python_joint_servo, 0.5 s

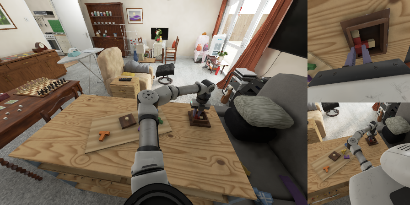R joints -17 98 95 80 81 87 118, 785 -235 60, 0 1 -100, -2 -100 -1, 19. Torso joints 632. Base. Camera 255 9 575, 77 8 -63, 10 -99 0
arm.servo_j([-0.290, 1.711, 1.656, 1.403, 1.420, 1.518, 2.061])
arm.gripper.move(0.019)
torso.move(0.632)
base.move(0.000, 0.000, 0.000)

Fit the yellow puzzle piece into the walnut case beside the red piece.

arm.servo_j([-0.289, 1.709, 1.655, 1.399, 1.419, 1.516, 2.064])
arm.gripper.move(0.034)
